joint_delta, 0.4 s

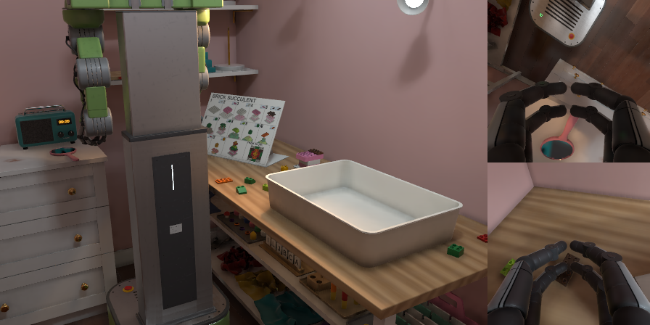R joints 5 4 31 52 103 84 -35, 570 -435 66, 21 -78 -59, -96 -27 1, 3, tips 18 -10 147, 18 10 146, -18 9 146, -18 -10 146. L joints -5 -49 46 118 115 153 61, 272 181 119, 0 0 -100, -51 86 0, 4, tips 18 10 131, 18 -11 130, -18 -10 131, -18 10 131. Torso joints 729. Base. Camera -1651 483 627, 85 -44 -30, -46 -89 -1

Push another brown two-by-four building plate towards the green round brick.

R513521480481510466518501t500500500i500501501m500501500r500499500 L499499500500499500500501t500501500i500500500m500500500r500501500 B500500500
